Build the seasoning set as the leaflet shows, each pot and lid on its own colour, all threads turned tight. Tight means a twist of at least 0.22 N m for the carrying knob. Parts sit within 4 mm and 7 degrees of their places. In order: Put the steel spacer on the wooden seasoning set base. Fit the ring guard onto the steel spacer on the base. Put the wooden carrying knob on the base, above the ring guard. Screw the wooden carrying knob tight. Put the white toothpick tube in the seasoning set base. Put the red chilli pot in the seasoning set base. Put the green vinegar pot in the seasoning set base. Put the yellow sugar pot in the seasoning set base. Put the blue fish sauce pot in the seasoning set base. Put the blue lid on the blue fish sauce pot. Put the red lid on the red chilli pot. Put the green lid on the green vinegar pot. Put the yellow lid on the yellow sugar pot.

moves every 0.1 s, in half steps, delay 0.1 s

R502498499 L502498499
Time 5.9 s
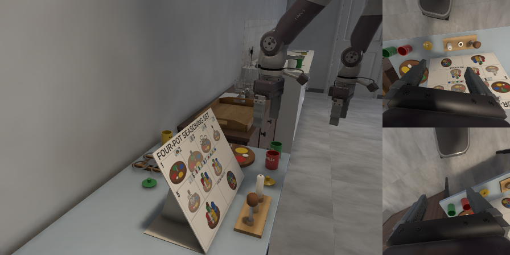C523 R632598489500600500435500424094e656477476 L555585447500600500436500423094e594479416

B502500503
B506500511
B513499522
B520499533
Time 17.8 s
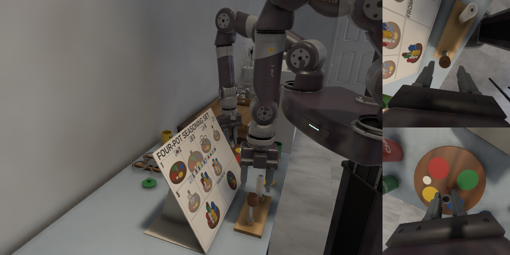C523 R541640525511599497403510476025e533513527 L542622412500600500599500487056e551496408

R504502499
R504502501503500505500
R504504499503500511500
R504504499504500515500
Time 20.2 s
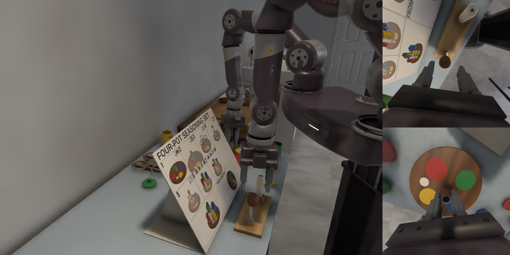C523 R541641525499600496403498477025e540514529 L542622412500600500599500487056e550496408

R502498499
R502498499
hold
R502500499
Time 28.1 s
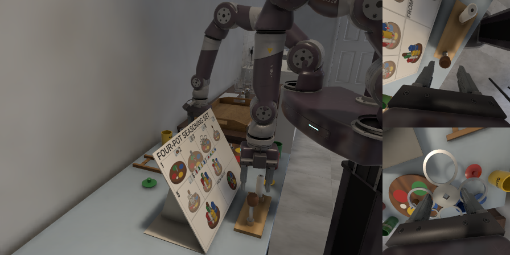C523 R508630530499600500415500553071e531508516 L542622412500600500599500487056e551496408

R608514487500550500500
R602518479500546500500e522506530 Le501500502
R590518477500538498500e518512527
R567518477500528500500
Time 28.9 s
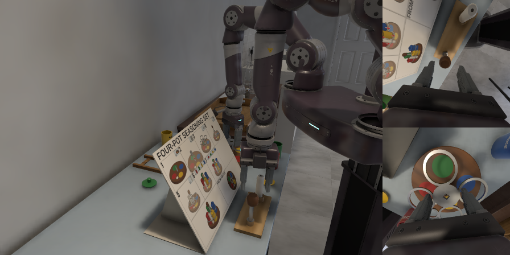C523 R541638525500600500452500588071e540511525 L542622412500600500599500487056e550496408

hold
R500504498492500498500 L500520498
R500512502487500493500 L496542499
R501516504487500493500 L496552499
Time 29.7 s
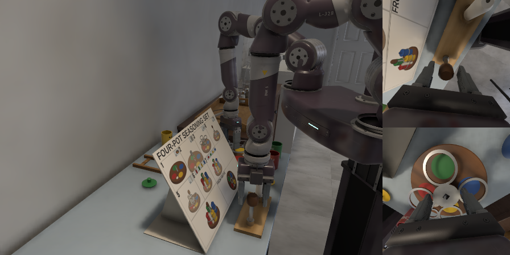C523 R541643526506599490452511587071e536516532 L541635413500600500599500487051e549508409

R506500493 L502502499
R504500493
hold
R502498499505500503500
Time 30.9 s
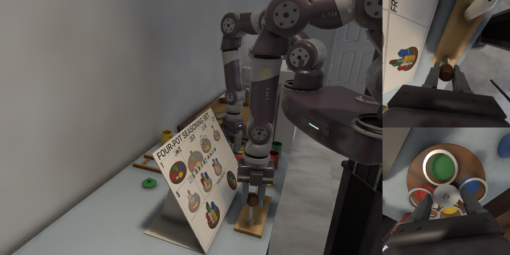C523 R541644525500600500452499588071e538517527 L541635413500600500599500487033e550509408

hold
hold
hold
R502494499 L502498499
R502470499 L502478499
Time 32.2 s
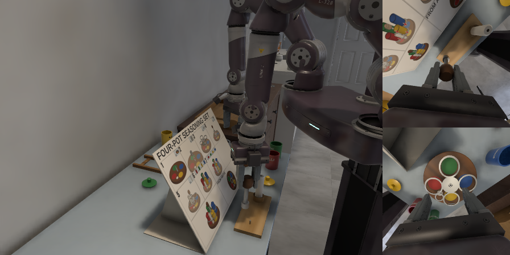C523 R541621521500600500442500582076e545495518 L537622416500600500599500513033e549497410

R505472481500488500500 L489484510500478502500
R505472479500486500500 L489486510500476502500
R507462454500468500500 L479480518500462500500
R510452424500448498500 L469472525500446500500
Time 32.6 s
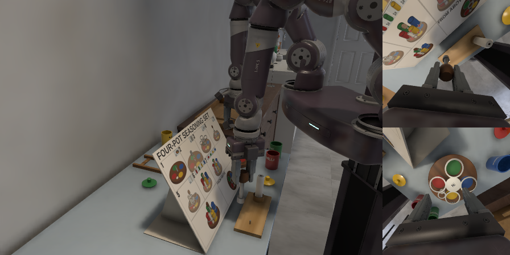C523 R542616517499600500435499576076e546489513 L534619419500600500595500530033e550495411

R512458406500438498500 L472480524500448500500
R513472402500434500500 L480492516500464500500
R513488402498432500500 L490496508500480500500
R513500402498430500500
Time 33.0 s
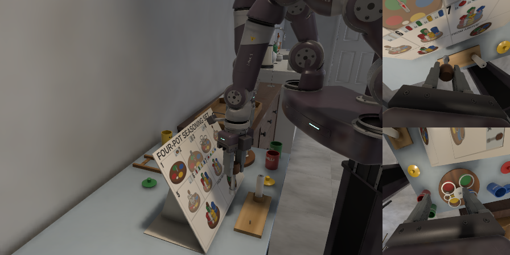C523 R544608498500600501409499542076e547481496 L528616424500600500580500561033e550493412

R514514409498436500500e485516418
R512526416498442500500
R510532441498458500500 L502498499
R507530465498476500500
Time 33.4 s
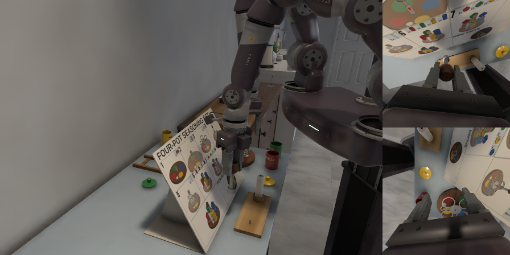C523 R546610479500600501400500495076e544484478 L527615424500600500577500563033e551494412

R504520484496490501500
hold
hold
R502498500500500500500
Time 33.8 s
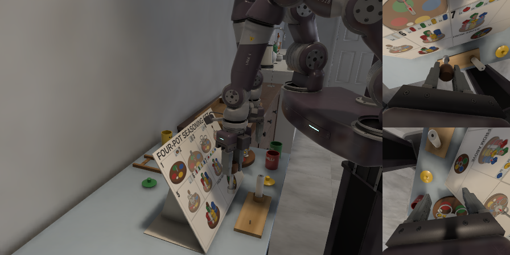C523 R546615474500600500401500484076e540488473 L527615424500600500578500563033e551494412

hold
hold
hold
hold
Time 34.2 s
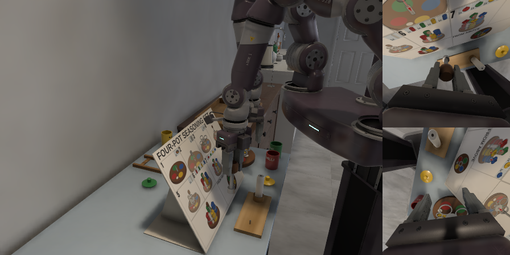C523 R546615474500600500401500484076e540488473 L527615424500600500578500563033e551494412

hold
L503500497
L503500497
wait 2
B499500497
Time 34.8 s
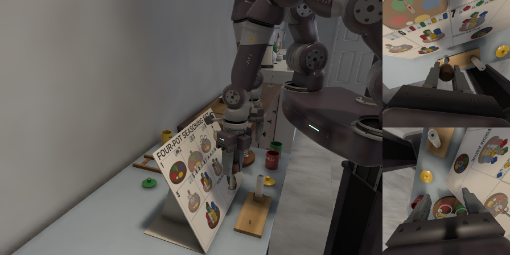C523 R546615474500600500401500484076e540488473 L527616424500600500578500563033e550494412

B496501485
B492501469
B488502453
B485503442
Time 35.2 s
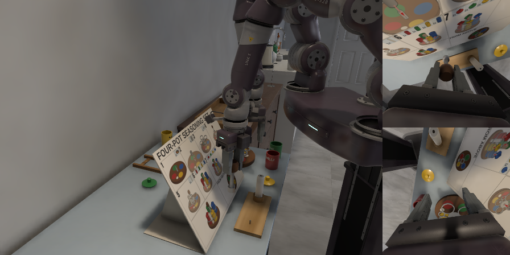C523 R549615477500600500401500489076e544488476 L528616428500600500580500560033e551494415

B483504435
B483503434
B484503438
B487503447
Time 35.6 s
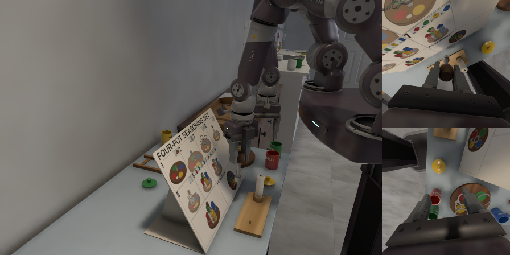C523 R566615487500600500400500507076e560488488 L536616443500600500590500544033e556494426

B490502460
B494501477
B497499489
B496495485
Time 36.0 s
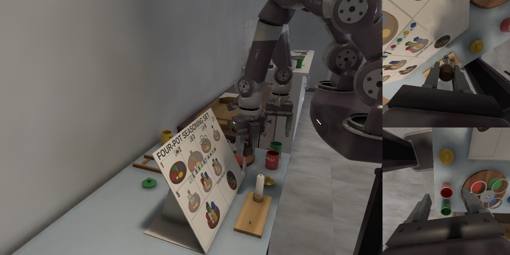C523 R577615492500600500402500519076e571488494 L542616452500600500595500532033e559494433

B492489469
B487483453
B483479441
B481477435
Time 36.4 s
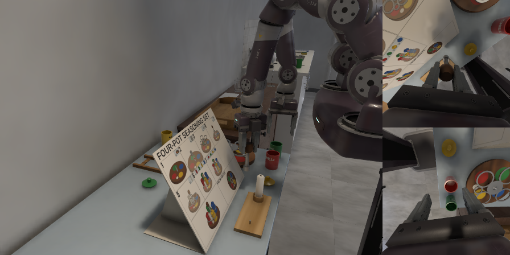C523 R586615499500600500404500528076e581488501 L547616462501600500597499524033e564494442

B481477434
B483480440
B487484451
B491489466
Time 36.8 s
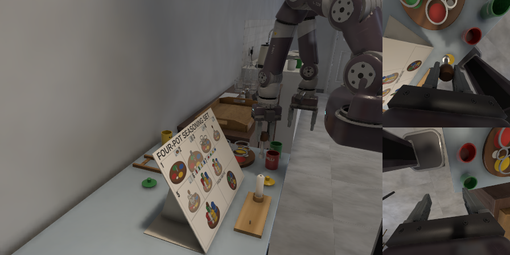C523 R608615512500600499410500544076e605488516 L564616482500600500600500507033e577494460

B496494484
hold
hold
hold
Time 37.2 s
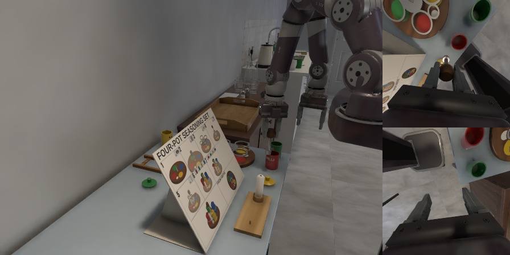C523 R619615516500600500414500551076e613488519 L572616490500600500600500498033e582494466

hold
hold
hold
hold
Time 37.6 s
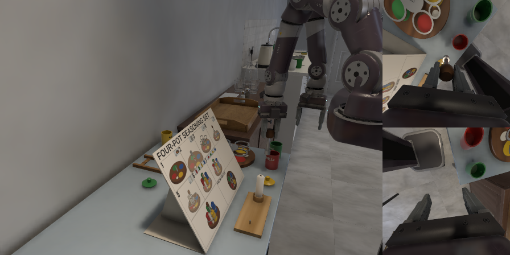C523 R618615516500600500414500551076e613488519 L571616490500600500600500499033e582494466

hold
R505498511500482500500 L485498514
R511496526500460500500 L470498535
R513496540500442500500 L455500553
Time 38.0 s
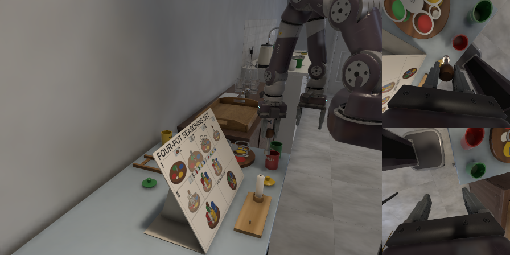C523 R619615517500600500412500547076e614488520 L570616491500600500600500499033e581494466

R516496546500432500500 L445502565
R516496546500432500500 L441502569501502502500
R514498542503436501500 L439502570
R512504530503452501500 L438504569
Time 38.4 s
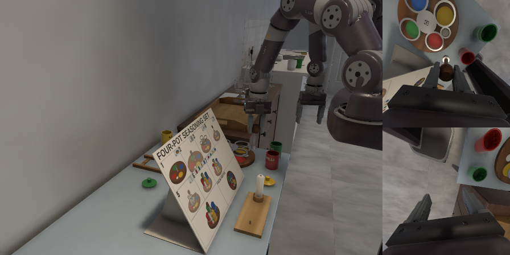C523 R622614527500600499400500501076e620487528 L559616504501600499600499498033e576501471

R508508516502470499500 L440504568
R502504508502484499500 L443506561503502501500
R500500500 L451508553
L466510539
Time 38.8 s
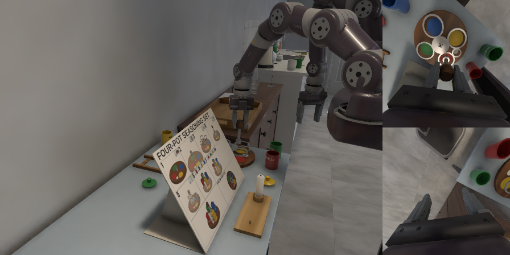C523 R623615532500600500403500475076e623489532 L546618519501600499600499497033e570512476

L478510524
L491506509
L498500501
hold
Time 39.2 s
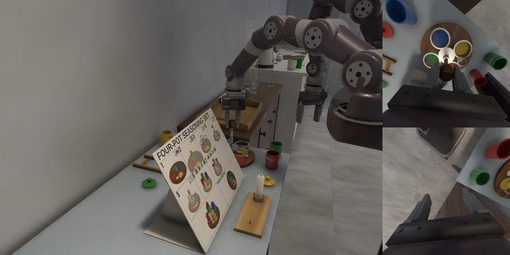C523 R623616532500600500403500475076e623489532 L541620526500600500600500497033e568520478

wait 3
L501498497
hold
R499498498
hold
hold
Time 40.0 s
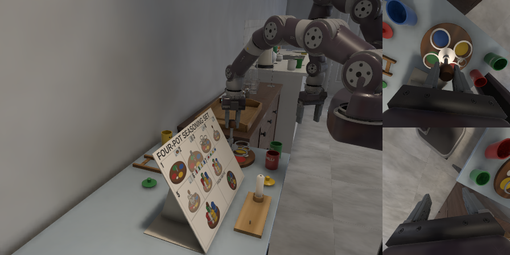C523 R623615532500600500403500475076e623489532 L541620526500600500600500497033e568520478

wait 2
L503498496
L505500497
L504504498
L503506496
L501508497
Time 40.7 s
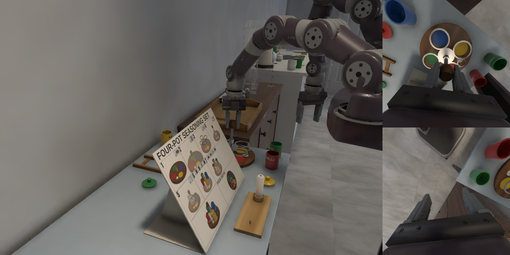C523 R623615532500600500403500475076e623489532 L541621526500600500600500497033e568520478

L501508497
L501508497
L500508496
L501508497
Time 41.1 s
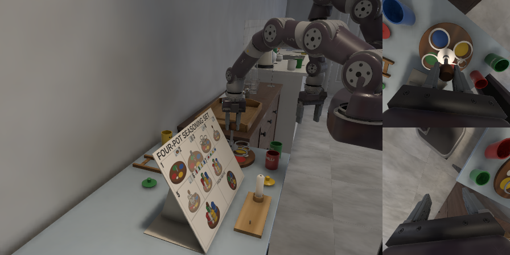C523 R623615532500600500403500475076e623489532 L541623526500600500600500497033e568522478

L501506497
L501506497
L500506500
R502500499
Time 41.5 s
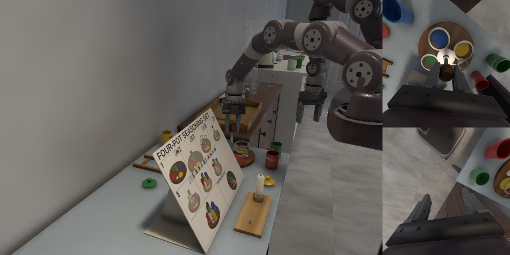C523 R623615532500600500403500475076e623489532 L541624525500600500600500497033e567523479

R500500500 L500498500
hold
hold
R501496497
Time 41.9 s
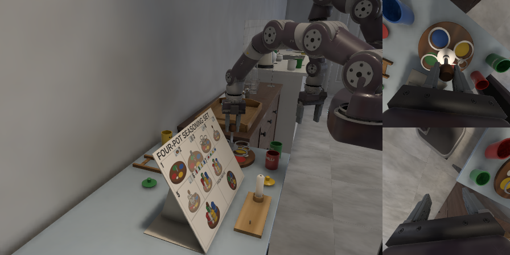C523 R623616532500600500403500475076e623489532 L541624525500600500600500497033e567523479

hold
hold
L500498500500544500500
L500498500502586499500
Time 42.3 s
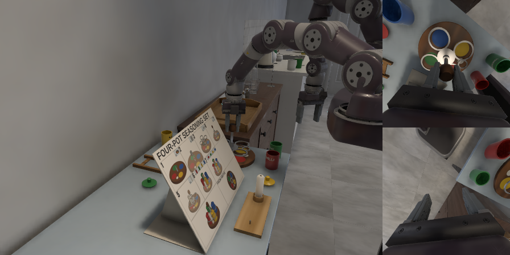C523 R623615532500600500403500475076e623489532 L541624525500600500600500497033e567523479

L500498500502604499500
L500498500502606499500
L500498500502606499500
L500498500502606499500
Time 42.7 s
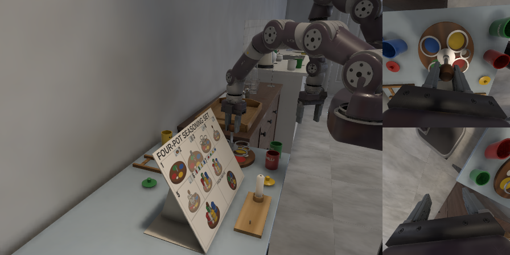C523 R623615532500600500403500475076e623489532 L541624525500600500574500433033e568523479

L500498500502606499500
L500498500501606497500
L500498500499606498500
L500498500500606500500
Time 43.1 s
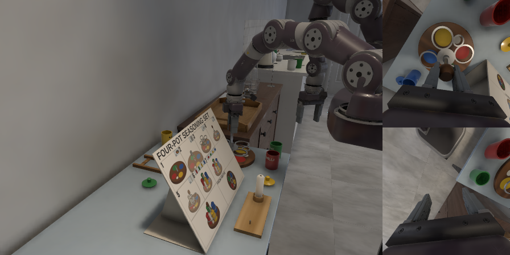C523 R623615532500600500403500475076e623489532 L542624525500600500506500400033e568523478

L498498501500606500500
L499498503500606500500
L499498503500608500500
L499498503500608500500
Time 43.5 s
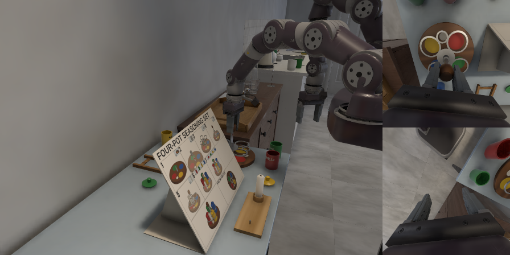C523 R623615532500600500403500475076e623489532 L541624525500600500441500419033e568523478

L499498503500606500500
L501498502499606498500
L501498502499606498500
L501498502502606499500
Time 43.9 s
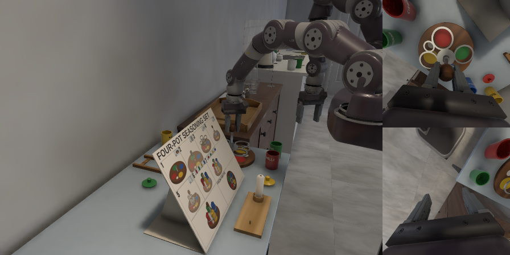C523 R623615532500600500403500475076e623489532 L541624525500600500400500494033e568523478

L502498504502606499500
L502498504501606497500
L502498504501606497500
L501498502501606497500
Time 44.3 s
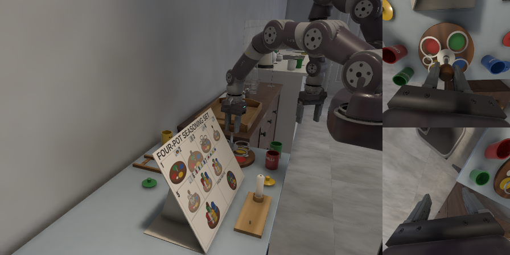C523 R623615532500600500403500475076e623489532 L541624525500600500425500566033e568523478

L503498501501606497500
L503498501500606500500
L503498501500608500500
L503498501499608498500
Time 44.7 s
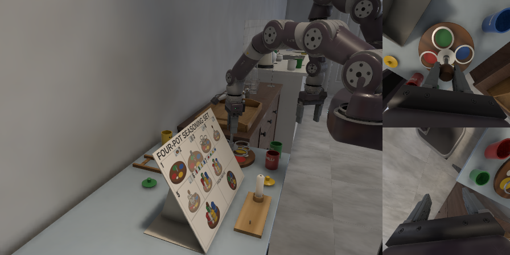C523 R623615532500600500403500475076e623489532 L541624525500600500484500599033e568523478

L503498501499606498500
L503498501499598498510
L503498501500562500500
L502498499500524500500
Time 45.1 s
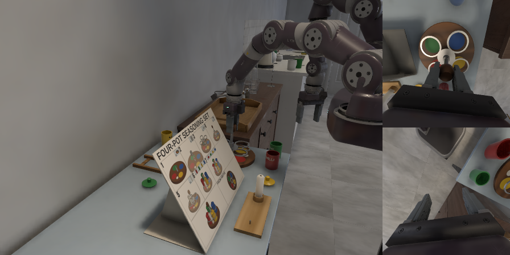C523 R623615532500600500403500475076e623489532 L541624525500600500565500576033e568523478

hold
hold
hold
L501498497500492500500
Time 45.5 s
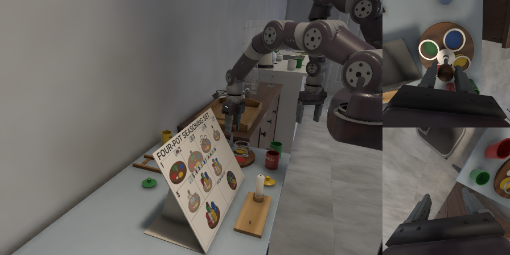C523 R623615532500600500403500475076e623489532 L541624526500600500573500569043e568523478

L501498497500454500500
L501498497500414500500
L501498497500394500500
L501498497500390500500
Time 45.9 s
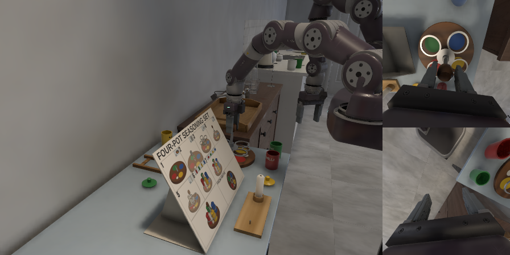C523 R623615532500600500403500475076e623489532 L541624526500600500546500589043e568523479

L501498497501388502500
L501498497501388502500
L501498497500390500500
L501498497500390500500
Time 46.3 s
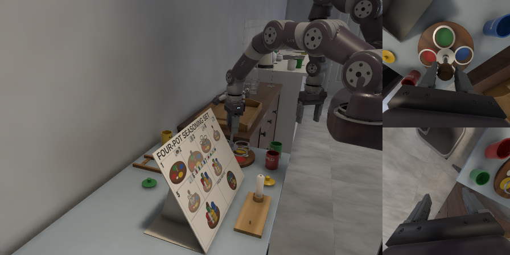C523 R623615532500600500403500475076e623489532 L541624526500600500466499594043e568523478

L501498497498390501500
L501498497500390500500
L501498497500390500500
L500498496500388500500
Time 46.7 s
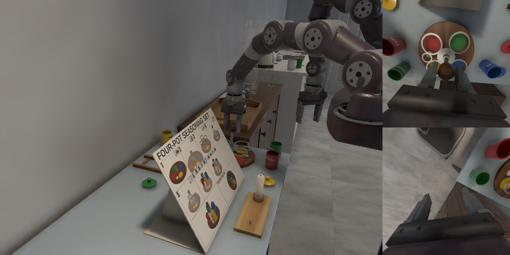C523 R623615532500600500403500475076e623489532 L541624526500600500408500539043e568523478

L501498497500388500500
L501498497500390500500
L501498497500390500500
L501498497500388500500
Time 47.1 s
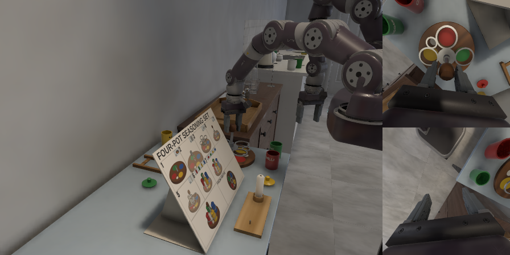C523 R623615532500600500403500475076e623489532 L541624526500600500409500458043e568523478

L499498498500390500500
L501498497498390501500
L501498497498390501500
L501498497501388502500
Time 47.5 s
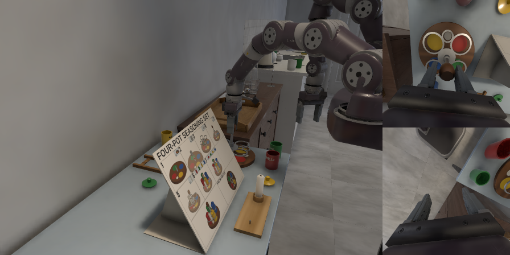C523 R623615532500600500403500475076e623489532 L541624526500600500470500405043e568524478

L501498497501388502500
L501496497500390500500
L501498497500390500500
L501498497501390502500
